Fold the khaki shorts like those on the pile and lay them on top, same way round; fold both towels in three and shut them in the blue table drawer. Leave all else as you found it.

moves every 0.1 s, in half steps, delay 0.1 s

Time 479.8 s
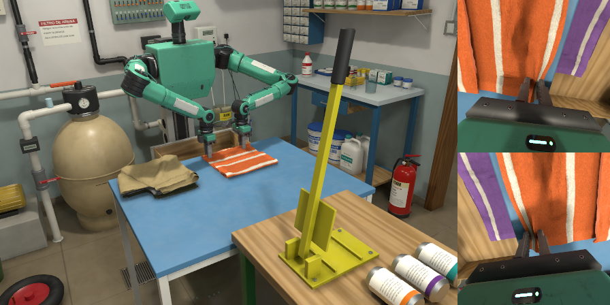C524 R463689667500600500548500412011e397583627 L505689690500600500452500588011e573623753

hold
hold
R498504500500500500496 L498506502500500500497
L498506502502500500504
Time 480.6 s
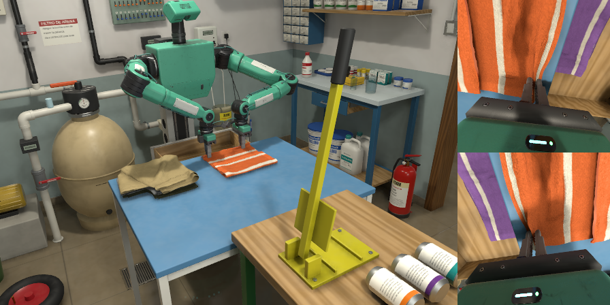C524 R464689667500600500548500412005e396583627 L505689690500600500452500588007e573623753

hold
L498504502500500500497
R496504501500500500497
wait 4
R498490500502502502500 L500492500502498502500
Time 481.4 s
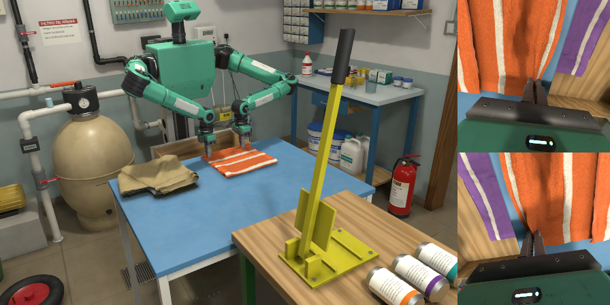C524 R464689667500600500548500412005e397583627 L505689690500600500452500588005e573623753

R500478498507500503500e494484499 L502480498505498503500
R504462491509500502500 L504464491509500504500
R507452486509500504500 L507452486511500504500
R508450480512500508500 L508448480513500505500e501470475
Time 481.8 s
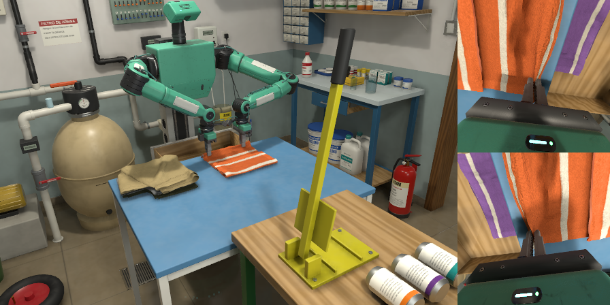C524 R464684666498600504548505412005e395579627 L506684689498600504452495588004e573620751

R510454478516500509500 L510454478514500507500e499474476
R513458473518500509500 L513458473516500509500e497478474
R514462471518500509500 L516462470518500511500
R516468468516500509500 L518466468518500511500
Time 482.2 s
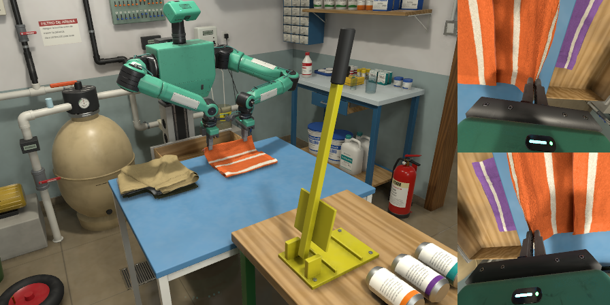C524 R467675661492599514547516413005e393577626 L508675684493599514452485587004e573616747

R517474464516500509500 L518472466518500511500
R521478463518500509500 L519476463516500509500
R521480461516500509500 L521480461516500507500
R520484459516500509500 L523484461516500507500
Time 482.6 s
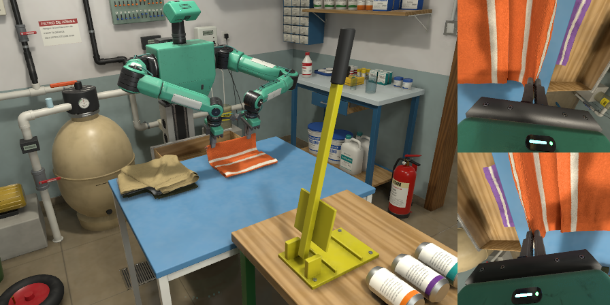C524 R472669652485595528546532417004e395580626 L513669675485595528454468583004e570613739

R520488457516500509500 L521488461514500507500
R522494457514500507500 L521496461514500507500
R522500457512500508500 L521500461514500507500
R520510459512500508500 L521508461514500507500
